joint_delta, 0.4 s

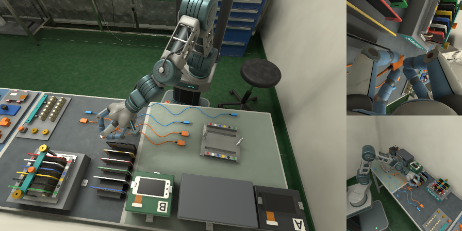R joints -49 61 15 115 27 2 63, 632 -130 111, 54 -58 -61, -17 -78 60, 16, tips 0 -25 157, 10 0 151, 0 10 151, -24 0 157. Torso joints 520. Base. Camera 822 217 689, -51 -18 -84, -34 94 0

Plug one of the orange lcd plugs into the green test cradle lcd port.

R466509414599393454403485t500522488i484500490m500484489r532500481 B500500500
